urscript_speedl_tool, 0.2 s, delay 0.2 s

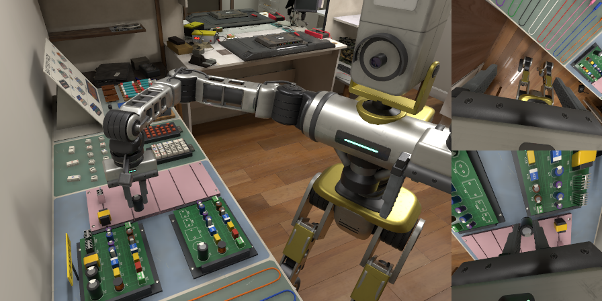R -214 545 574, -1 100 0, -92 -1 -40, 23. L 265 313 274, 0 100 0, -75 0 66, 110. Base. Camera 639, 0 57 82, 100 0 0

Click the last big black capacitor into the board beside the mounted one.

speedl(in_tool([0.172, -0.148, 0.030, 0.00, 0.00, 0.00]), a=5) # right
rq_move(254) # right
speedl(in_tool([0.000, 0.000, 0.000, 0.00, 0.00, 0.00]), a=5) # left
rq_move(0) # left
set_base([0.000, 0.000, 0.00])
